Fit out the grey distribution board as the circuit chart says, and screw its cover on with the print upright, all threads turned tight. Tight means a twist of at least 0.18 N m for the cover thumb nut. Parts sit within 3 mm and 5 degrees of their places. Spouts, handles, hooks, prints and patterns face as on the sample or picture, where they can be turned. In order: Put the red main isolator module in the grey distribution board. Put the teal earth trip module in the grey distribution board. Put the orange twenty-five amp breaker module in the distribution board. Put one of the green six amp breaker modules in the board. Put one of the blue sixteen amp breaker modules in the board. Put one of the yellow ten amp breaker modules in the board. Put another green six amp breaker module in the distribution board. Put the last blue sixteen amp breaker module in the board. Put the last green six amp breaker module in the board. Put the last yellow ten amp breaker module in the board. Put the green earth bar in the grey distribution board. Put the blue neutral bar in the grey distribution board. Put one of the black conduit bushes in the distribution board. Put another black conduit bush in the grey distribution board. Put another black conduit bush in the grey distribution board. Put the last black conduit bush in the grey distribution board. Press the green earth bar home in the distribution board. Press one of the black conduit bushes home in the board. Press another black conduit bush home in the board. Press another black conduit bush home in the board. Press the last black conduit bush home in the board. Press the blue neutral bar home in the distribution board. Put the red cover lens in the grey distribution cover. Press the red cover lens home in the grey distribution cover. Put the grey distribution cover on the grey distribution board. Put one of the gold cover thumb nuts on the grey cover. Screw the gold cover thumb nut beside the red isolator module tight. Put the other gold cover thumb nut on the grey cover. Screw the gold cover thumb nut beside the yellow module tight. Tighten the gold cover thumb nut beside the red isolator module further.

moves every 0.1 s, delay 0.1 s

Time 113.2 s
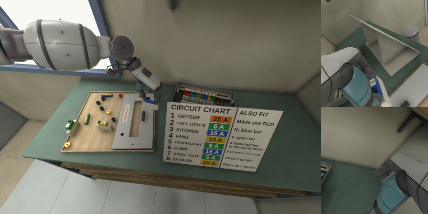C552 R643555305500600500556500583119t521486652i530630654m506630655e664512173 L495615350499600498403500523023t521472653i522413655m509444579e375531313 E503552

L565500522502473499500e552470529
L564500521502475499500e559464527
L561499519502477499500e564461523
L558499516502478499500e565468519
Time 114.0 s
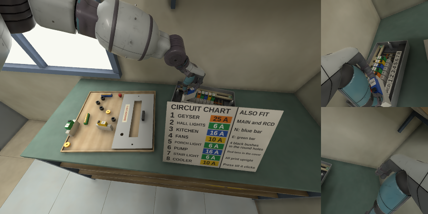C552 R643555305500600500556501583119t521486652i530630654m506630655e663512173 L547615365499600497412498452023t521472653i522413655m509444579e421515332 E503552

L567501511502471500500e572511510
L565500508502468500500e576509505
L558500506502469500500e573508500
L546507502502474500500
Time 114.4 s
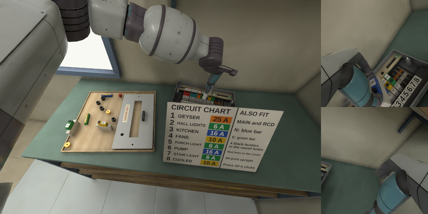C552 R643555305500600500556500583119t521486652i530630654m506630655e663512172 L574615370500600497441498419023t521472653i522413655m509444579e451520336 E503552

L532513502502481500500e544526498
L518522502502488500500e521541500
L507530501e506551502
L502531500e498548501
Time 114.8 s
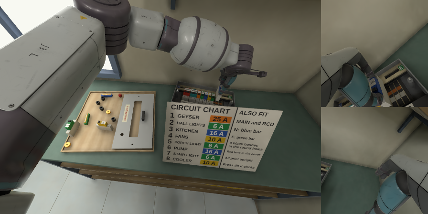C552 R643555305500600500556500583119t521486652i530630654m506630655e663512173 L589621371499600498467498406023t521472653i522413655m509444579e469531335 E503552

L500525500501500499500e496538500
L500515500e497526499
L500509499e498517499
hold
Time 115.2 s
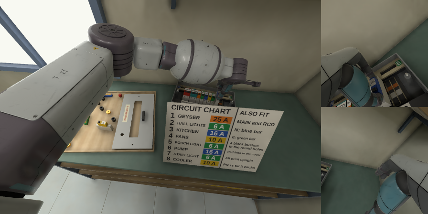C552 R643555305500600500556500583119t521486652i530630654m506630655e663512172 L589631371500600499468499405023t521472653i522413655m509444579e469548335 E503552

Lt502484497i502516496
hold
hold
L499504500500499500500e499507500
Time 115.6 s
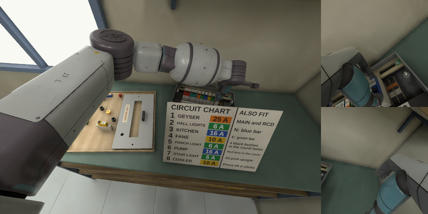C552 R643555305499600500556500583119t521486652i530630654m506630655e663512172 L589632371500600499468499405023t521473653i522413655m509444579e468550335 E503552

L498507501e498514499
L498508501500499500500e497517498
L499505501e498514498
L500508500
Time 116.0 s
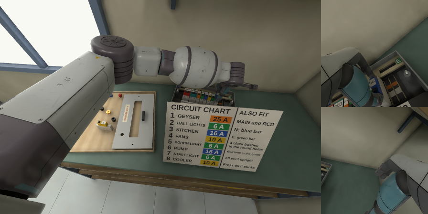C552 R643555305500600500556500583119t521486652i530630654m506630655e663512172 L589634372500600499469499405023t522473653i522413655m509444579e468554335 E503552

L500509500
L500511499
L500515500
L500519500
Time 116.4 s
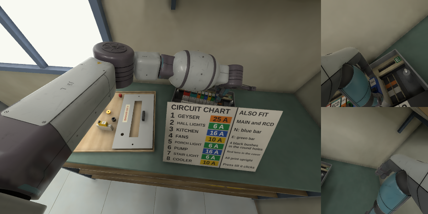C552 R643555305500600500556500583119t521486652i530630654m506630655e664512173 L589637372500600499469500405023t521473653i522413654m509444579e468558335 E503552

L499522501e500519497
L500522500e499523496
L499524500e499523496
L500522500500500501500e500517497
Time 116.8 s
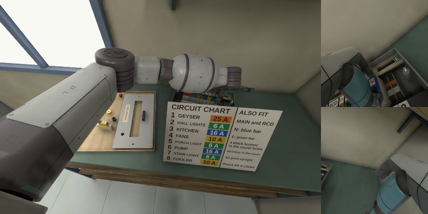C552 R644555305500600500556500583119t521486652i530630654m506630655e664512174 L590639373501600500469500405023t521473653i522413654m509444579e468562335 E503552

L500518500e500510498
L500509500e500503500
L500501500e499498501
L500499500e500497500
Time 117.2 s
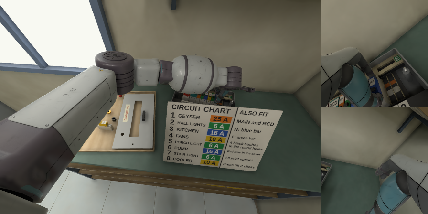C552 R643555305500600500556500583119t521486652i530630654m506630655e664512173 L589638372501600500470500405023t521473653i522413654m509444579e467564334 E503552

hold
hold
hold
L500500500t501488498i502512498
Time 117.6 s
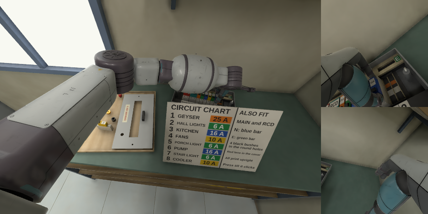C552 R643555305500600500556500583119t521486652i530630654m506630655e663512173 L589638372500600500470500405024t521473653i522413654m509444579e467563333 E503552

L500499500t500496499i500504499
L500497500t500501500i500500499
L499495500i500499500
L497491500t500501500
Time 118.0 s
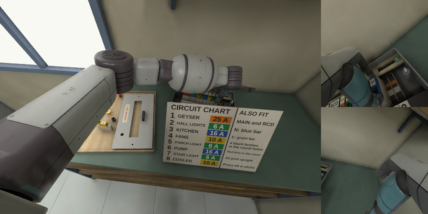C552 R643555305499600500556500583119t521486652i530630654m506630655e663512172 L589638372500600500469500405025t521474653i522412654m509444579e467563333 E503552

L492487499500501500500
L479481499500504500500t500503500i500498500
L463477498500507500500t500506500i499494500m500501504e456484507
L447482497499510500500t500509500i499490500m500500507e439484505
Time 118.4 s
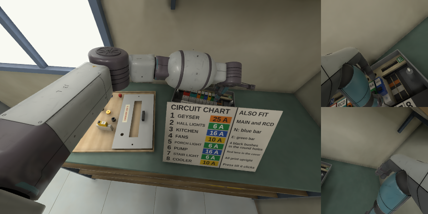C552 R643556305499600500556500583119t521486652i530630654m506630655e663512172 L584632372500600500467500406028t521476653i522411655m509444579e461560335 E503552

L436492496499513500500t500510500i499489500m500500507e427489500
L430497495499515500500i500492500m500500507e421492493
L429500493499516500500m500501506e420492487
L429501492499517500500m500501505e421490482
